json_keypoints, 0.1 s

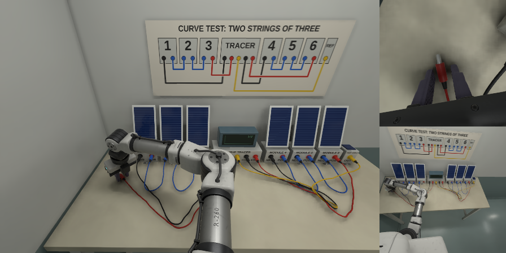R 786 295 15, 18 19 -97, 72 -70 -1, 29. Base. Head 0 30. Camera 260 0 567, 87 0 -50, 0 -100 0
{"arm": {"points": [764.5, 271.4, 131.1, 768.1, 311.6, 15.4, 803.0, 277.5, 15.0]}, "base": [0.0, 0.0, 0.000], "head": [0.000, 0.522]}

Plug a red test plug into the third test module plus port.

{"arm": {"points": [764.5, 271.5, 131.1, 778.4, 301.5, 15.3, 792.7, 287.5, 15.1]}, "head": [0.002, 0.524]}
